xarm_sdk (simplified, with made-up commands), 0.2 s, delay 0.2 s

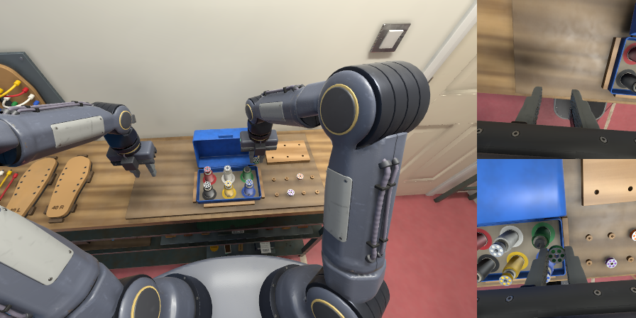R 475 -97 128, 1 0 -100, 0 -100 0, 22. L 422 258 164, 0 0 -100, 0 -100 0, 40. Base. Head -4 53. Camera 46 -4 716, 59 -4 -80, -7 -100 0
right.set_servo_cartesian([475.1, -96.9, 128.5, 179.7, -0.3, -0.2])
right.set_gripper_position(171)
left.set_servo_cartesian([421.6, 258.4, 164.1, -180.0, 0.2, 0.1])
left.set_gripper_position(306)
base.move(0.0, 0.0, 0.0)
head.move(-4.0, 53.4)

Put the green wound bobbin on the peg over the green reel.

right.set_servo_cartesian([473.2, -66.8, 133.9, 179.9, -0.3, -0.2])
right.set_gripper_position(0)
left.set_servo_cartesian([421.6, 258.6, 164.0, -180.0, 0.1, 0.1])
base.move(-0.2, -0.2, 0.0)
head.move(-3.9, 53.3)
